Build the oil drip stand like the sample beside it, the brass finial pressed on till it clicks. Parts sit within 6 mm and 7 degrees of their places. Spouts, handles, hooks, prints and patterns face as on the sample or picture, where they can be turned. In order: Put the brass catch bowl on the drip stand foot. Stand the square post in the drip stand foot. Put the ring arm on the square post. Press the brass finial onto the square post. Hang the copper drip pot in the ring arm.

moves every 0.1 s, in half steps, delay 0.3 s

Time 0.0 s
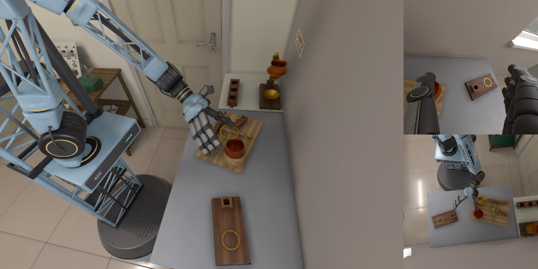C549 R505628361564557448458470415152t500408676i530590678m500590678r470590678e392498373

hold
B495500500
B483500500
B467500500
B454500500
B447500500
B446500500
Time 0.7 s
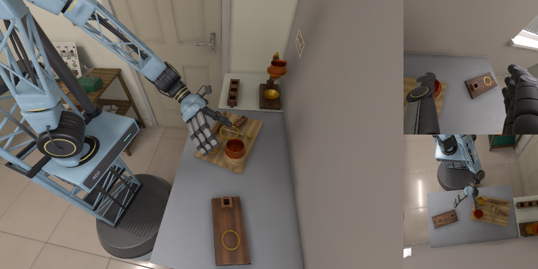C549 R501628362564557448458470415152t500408676i530590678m500590678r470590678e390498374

B450500500
B460500500
B474500500
hold
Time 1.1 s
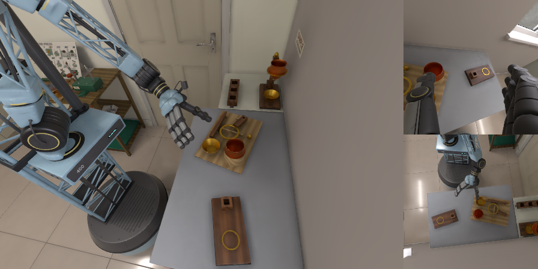C549 R480628371564557448458470415152t500408676i530590678m500590678r470590678e370498382

hold
hold
hold
hold
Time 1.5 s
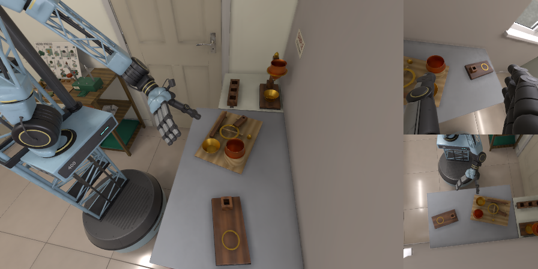C549 R471628374564557448458470415152t500408676i530590678m500590678r470590678e359498386

hold
hold
Ri500504499r500504499
Ri500514494r500514494
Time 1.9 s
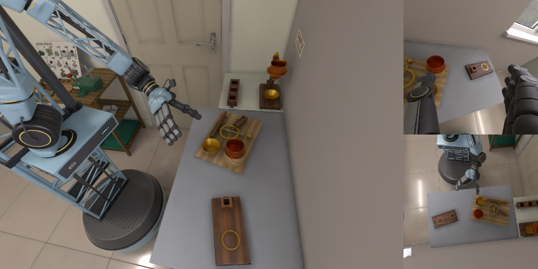C549 R472628374564557448458470415152t500408676i530590678m500590678r470590678e359498386

Ri500522488r500522488
Ri500520488r500520488
Ri500516489r500516489
Ri500514489r500514489
hold
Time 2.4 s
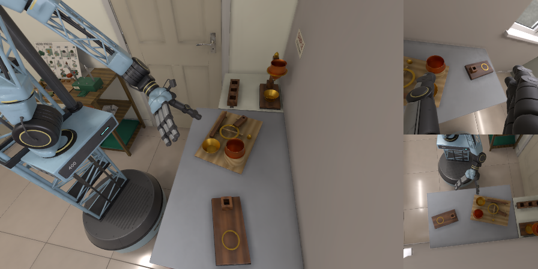C549 R472628374564557448458470415152t500408676i530603673m500590678r470603673e359498386

hold
R505520509502494499500t500501500
R512540517504488499500t500504500m500496500
R519560528508482498500t500507500i500501499m500493500r500501499
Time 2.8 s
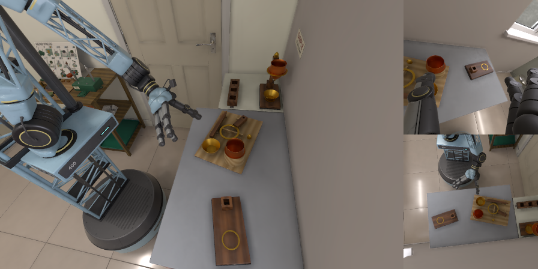C549 R472628374564557448458470415152t500407676i530622659m500590678r470622659e359498386

R523572533510474497500t500510500m500490500
R521578535511470496500t500510500m500490500
R521578535513470496500t500509499m500490499
R521576533514470498500t500508499m500490499
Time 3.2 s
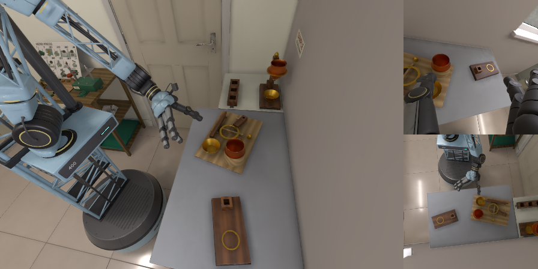C549 R474635378568558455464473411151t500412676i530624657m500586679r470624657e365500388

R518574532512470498500t500506500m500497500
R516574531512470498500m500499500
R512578532514468498500t500500501i500498502m500490501r500498502
R509582531516466499500t500497500i500500501m500499500r500500501
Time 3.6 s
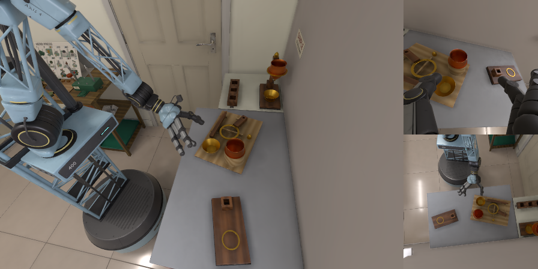C549 R479652386577559475483481403126t500423676i530625657m500572678r470625657e380506388

R507582529516464499500t500501500m500500499
R504580528515464500500m500501500
R501568523513470500500t500510501i500498502m500487501r500498502
R501550516509478501500t500503499i500501499m500501500r500501499
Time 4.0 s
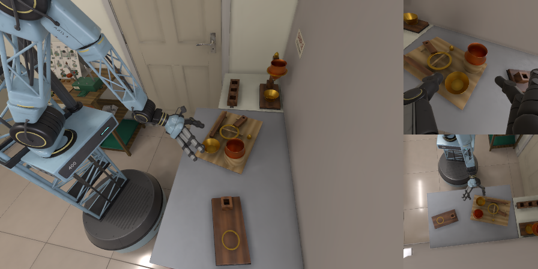C549 R482669393580560497505489401118t500425677i530624657m500566679r470624657e398516381

R503530510506486500500
R504518505
R502510501i500502498r500502498
R502504501
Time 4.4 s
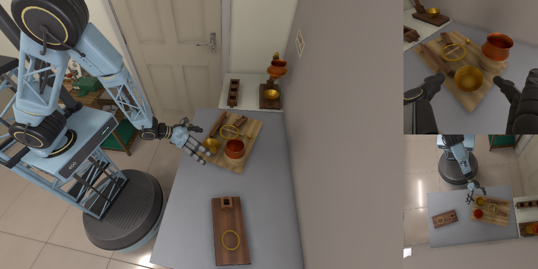C549 R483683398578559519525498403109t500430677i530623659m500562679r470623659e413528370

hold
hold
hold
R510520499t500504500i500502498m500497500r500502498
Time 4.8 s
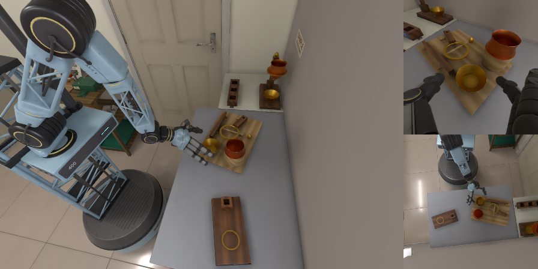C549 R483686399578559522528499404117t500429676i530623659m500569678r470623659e416531368

R521540500t500506500m500495500
R527548500499500502500m500495500
R523542501m500495500
R520534504m500495500
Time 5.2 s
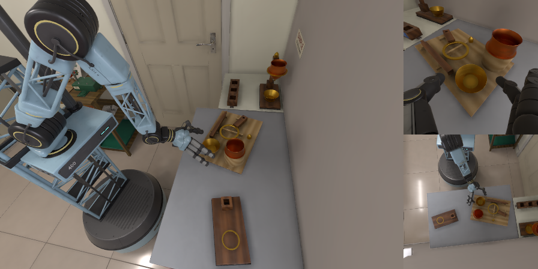C549 R485688399578559522528499404114t500430676i530622659m500568678r470622659e417532368

R518528505t500502500m500495500
R509516503t500503500m500495500
Rt500504500m500495500
Rt500504500m500495500
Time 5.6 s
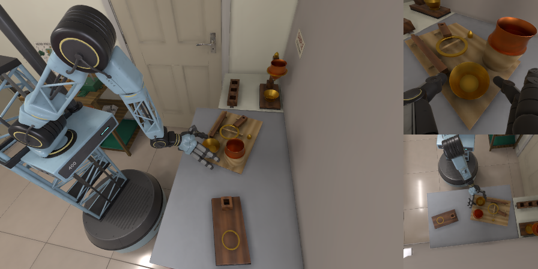C549 R490697399577560522528499404104t500434676i530622660m500561678r470622660e425541367

Rt500504500m500495500
Rt500504500m500495500
Rt500499500m500499500
Rt500502500i500502498m500494500r500502498
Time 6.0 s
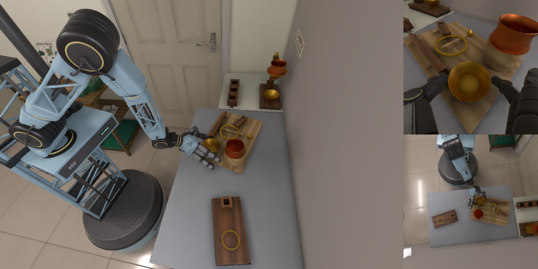C549 R491698399577560522528499404094t500438676i530622660m500555678r470622660e426543368

Rt500506501i500498501m500489500r500498501
Rt500509500i500494505m500486499r500494505
Ri500493506m500488499r500493506
R500498500t500511500i500494504m500486499r500494504
R500486500499500498500i500495503r500495503e492490509
R501472496499502498500i500495503r500495503e482476510
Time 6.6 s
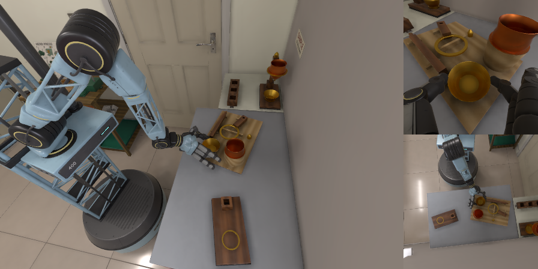C549 R491698399577560522528499404091t500439676i530617664m500553678r470617664e426543368

R495464478499506498500i500493505r500493505
R492462454500512500500i500492505r500492505
R490462428500520500500i500496503r500495503
R492458413499530498500i500501499r500501499
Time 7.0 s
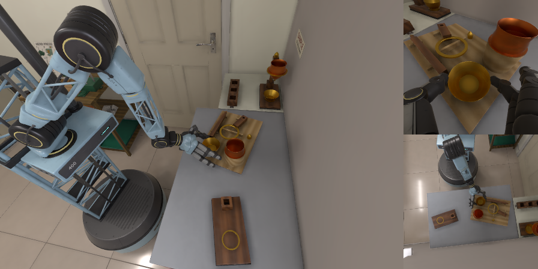C549 R491696399578559521527498404090t500439676i530609669m500553678r470609669e425540369

R495458401499536498500i500501499r500500499
R500460399500536500500i500503498r500498501e463464503
R504464398500536500500r500496502e468468504
R506466398498538501500r500495502
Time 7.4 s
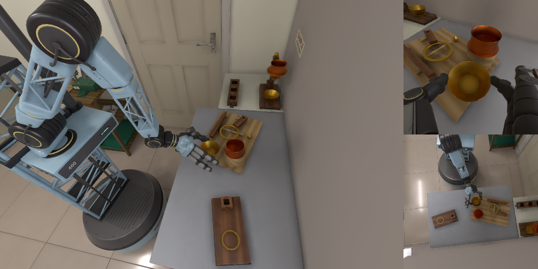C549 R489687385580559510513498401090t500439676i530605672m500553678r470603673e418532366

R512470396498538499500
R516474395498538499500r500497501
R520480394500538500500r500497501
R523484392500538500500
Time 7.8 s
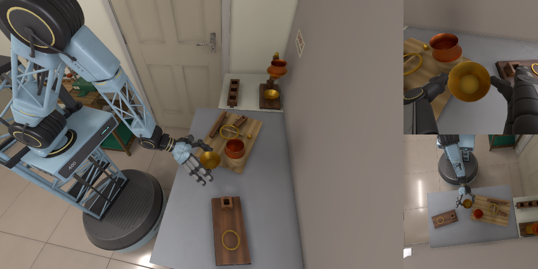C549 R489680363580559488487498401090t500439676i530605672m500553678r470600674e410525365

R528490393498536501500
R530496394498536501500
R531502396498538501500e524522509
R530510394498538501500e533530513
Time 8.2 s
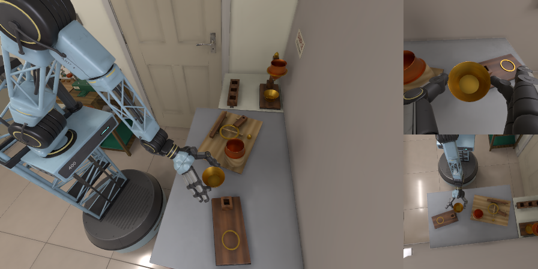C549 R493675340574559467461498408090t500439676i530606672m500553678r470596676e408523363

R533520398498536501500e543540510
R534526400500536500500e550548506
R533534404500536500500
R530540413498532501500
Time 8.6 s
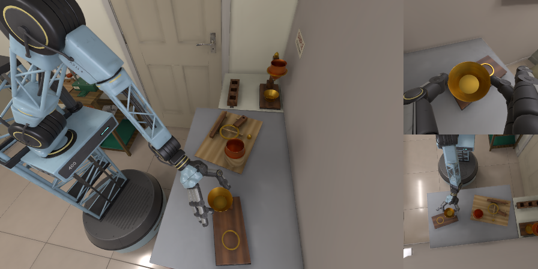C549 R498676317563559449438498422090t500439676i530606672m500553678r470595676e412528364

R522540435498522501500
R512532457498512501500
R505522475
R503516491500500500500
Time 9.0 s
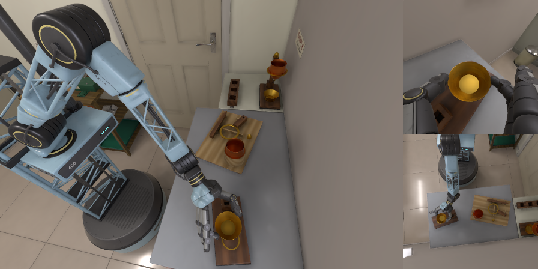C549 R505682296548559435420497439090t500439676i530606672m500553678r470595676e423539364

R502508499
hold
R500502500
hold
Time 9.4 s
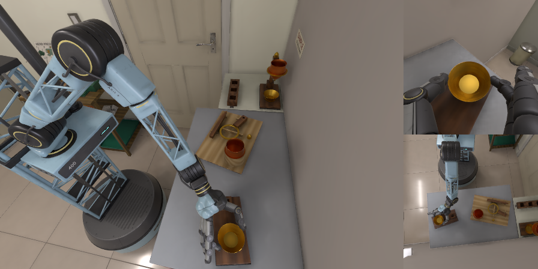C549 R506688290544559432417497444090t500439676i530606672m500553678r470595676e427545362

hold
R498498501
R498500501
R501510502502500499500
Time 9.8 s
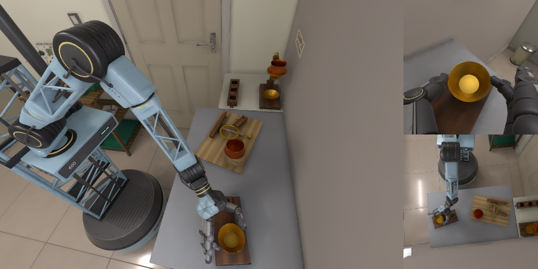C549 R507689290544559432418497443090t500439676i530606672m500553678r470595676e428545362

R501520504504500499500
R501520504
R501514502
R501512502
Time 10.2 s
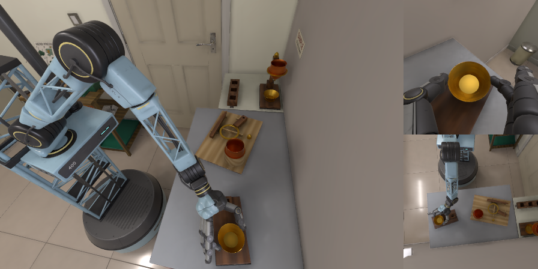C549 R506689290544559433418497443090t500439676i530606672m500553678r470595676e428546361

R501512502
R500508500
R498502501
hold
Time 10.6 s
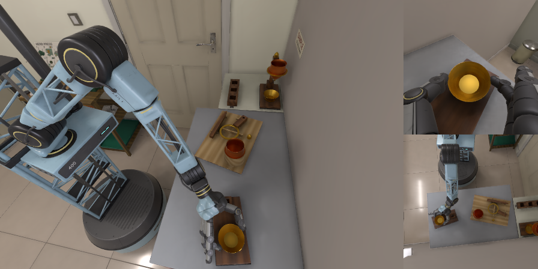C549 R507693291545560433418498443090t500439676i530606672m500553678r470595676e430548360

hold
Rt500510500m500488499
Rt500503503i500500499m500493502r500499501
Rt500490504i500496502m500507503r500497501
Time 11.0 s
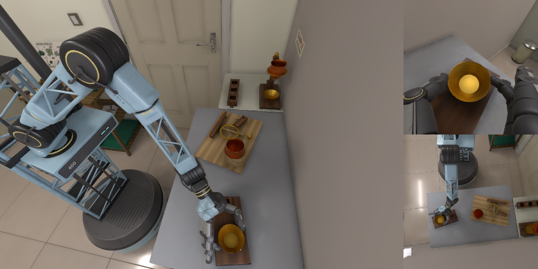C549 R506694291545560433418498444090t500439676i530606672m500553678r470595676e430549360

Rt500478503i500490504m500527502r500496502
Rt500471498i500489504m500534499
Rt500478497m500523498r500498501
R500500500t500489498m500511498
Rt500495498m500506498
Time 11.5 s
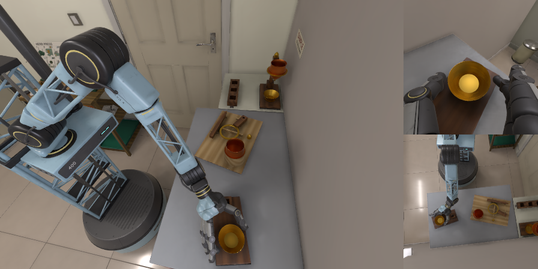C549 R507694291545560433418498443122t500425680i530594678m500570682r470592677e430549360

Rt500497498
R499496502t500499499i500499500m500500499r500498500
R491482511t500503500i500495500m500495500r500494501
R484466524502498499500t500507500i500492500m500492500r500491500
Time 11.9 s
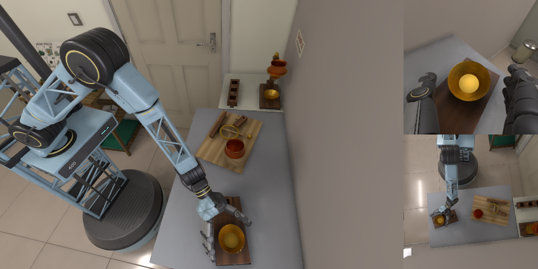C549 R507694291545560433418498443152t500410677i530590678m500588679r470591678e430549360

R479452540503490503500t500510500i500490500m500491500r500490500
R479448553506480505500t500510499i500490499m500490499r500490499
R483448568508472506500t500509499i500490499m500490499r500490499
R488452577509468510500t500507500i500490500m500490500r500490500
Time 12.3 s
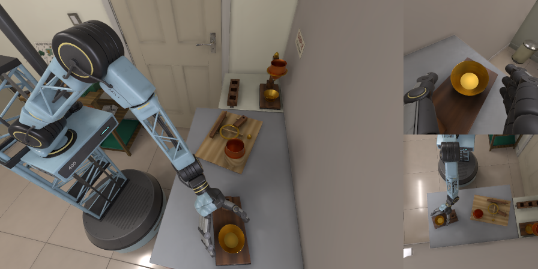C549 R504689295546560434418499442145t500414677i530583679m500582678r470582679e428545361

R495456585508464512500t500506500i500490500m500490500r500490500
R497460587508462512500t500507500i500489500m500489500r500490500
R498464589508464512500t500508500i500489500m500489500r500489500
R500466588508464512500t500508499i500489500m500489500r500489500
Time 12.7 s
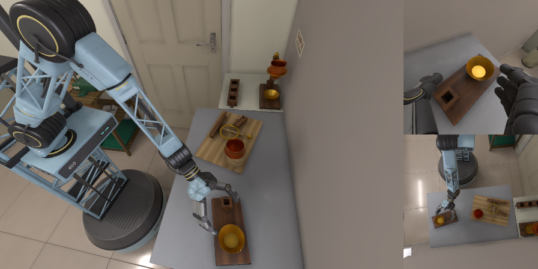C549 R502679310554566448432498426122t500424676i530570678m500569678r470570678e416531362

R501468592508464512500t500509499i500489500m500489500r500489500
R502470589506464513500t500509500i500489500m500488500r500489500
R505474591505462515500t500510500i500489500m500488500r500488500
R505478592505462515500t500510500i500488500m500488500r500488500
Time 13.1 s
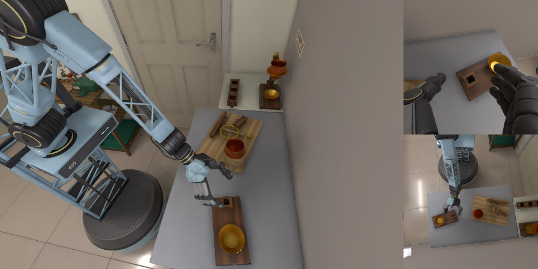C549 R502672330560573467454497411099t500433676i530556678m500556678r470556678e405521363

R506480594505464515500t500510500i500488500m500489500r500488500
R507480596503464516500t500510500i500489500m500495500r500490500
R509484598501464516500t500510500i500495500m500495500r500495500
R508488596501464516500t500511500i500496500m500496500r500496500
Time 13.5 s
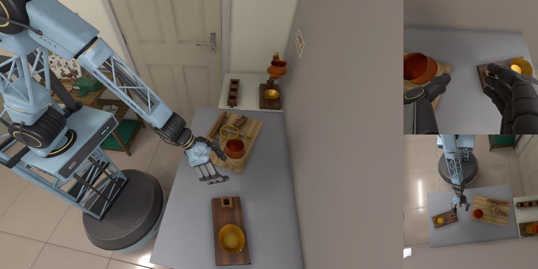C549 R503666352558581488483497401072t500445676i530541678m500540678r470541678e397515367

R508490596499466517500t500512500m500496500
R508492600498466515500t500501500m500499500r500499500
R508496602498464515500t500503500i500497500m500497500r500497500
R509500598496464516500t500502500i500499500m500499500r500499500e517514528
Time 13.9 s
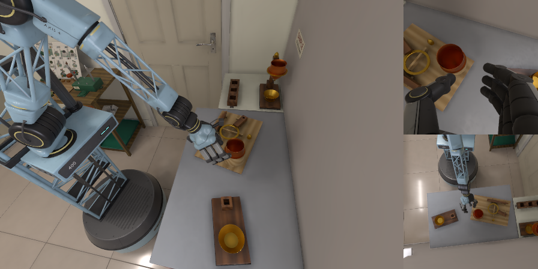C549 R504663370550587500506497400057t500455676i530535678m500535678r470535678e396514373

R512504599496466516500t500505500
R511510603495466516500t500505500i500501500r500501500
R511512605495466516500t500503500i500499500m500499500r500499500
R511516603492466515500t500503500i500501500m500501500r500501500
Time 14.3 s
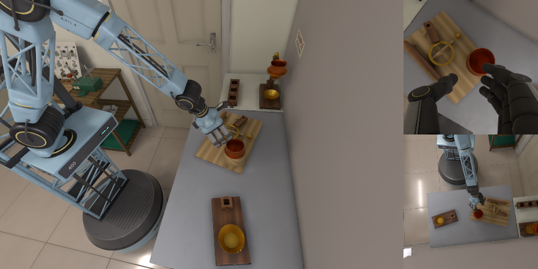C549 R506663392538592510532496405051t500459676i530533678m500533678r470533678e398515382

R510520601492466515500
R510524601491466513500m500501500
R512528601490466514500
R512532601489466512500
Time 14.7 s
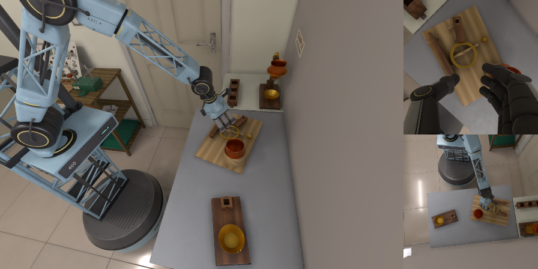C549 R508666414524596512555497417047t500463676i530533678m500533678r470533678e404521392

R512538599489466512500
R510542595488466510500
R511546589486466509500
R510548581488470508500
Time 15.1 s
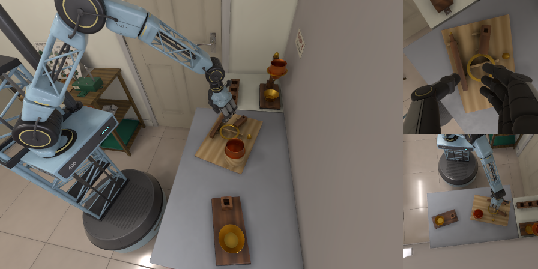C549 R511672436511599509575498434046t500464676i530534678m500534678r470534678e413531403

R509542562491478505500
R507534542494486502500
R503522522
R501514510500498500500
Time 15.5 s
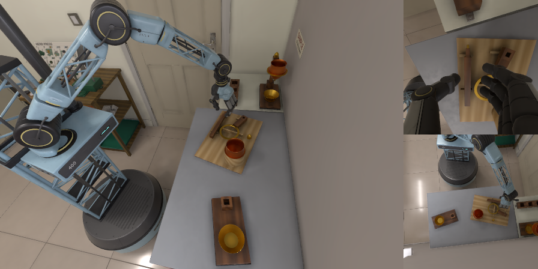C549 R513682454502600502588499453046t500464676i530534678m500534678r470534678e421546416

R501508502
R500504500
hold
hold
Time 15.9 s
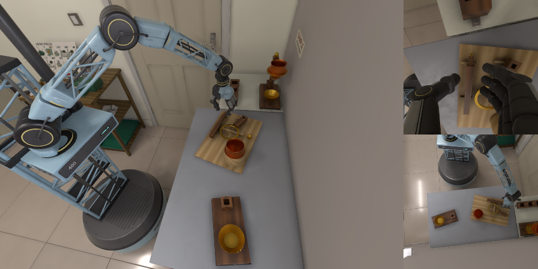C549 R514687458501600500591498457046t500464676i530534678m500534678r470534678e424553421

hold
hold
R499516498t500502500i500498500m500499500r500498500
R499532496498500501500t500506500i500495500m500495500r500495500
R501540496i500495500
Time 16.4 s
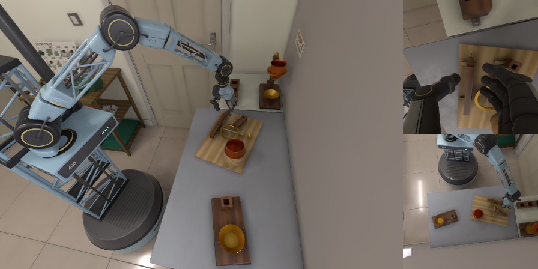C549 R514687458502600500590498457046t500464676i530534678m500534678r470534678e424553421

R501536498t500506500i500495500m500495500r500495500
R499532498t500506500i500495500m500495500r500495500
R499526498t500506500i500495500m500495500r500495500
R500514500t500506500i500495500m500495500r500495500
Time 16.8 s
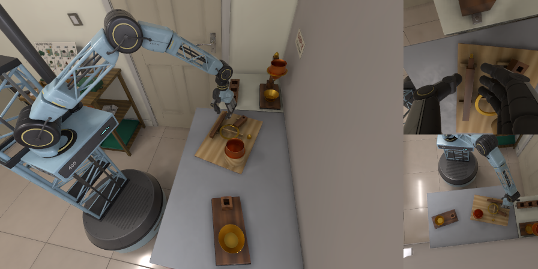C549 R514694458501600499590498457037t500469676i530529678m500530678r470529678e425556422

Rt500506500i500495500m500495500r500495500
Rt500506500i500495500m500495500r500495500
Rt500506500i500495500m500495500r500495500
Rt500501500i500495500m500500501r500495500
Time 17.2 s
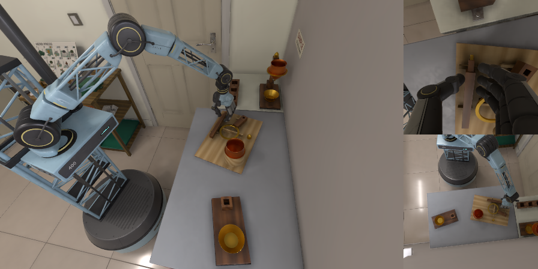C549 R514698458501600499590498457025t500475676i530523678m500524678r470524678e427559422

Ri500495500m500501500r500499500
Rt500506498i500498499m500497499r500498499
Rt500516494i500495497m500492497r500494497
Rt500523490i500491496m500488496r500490496
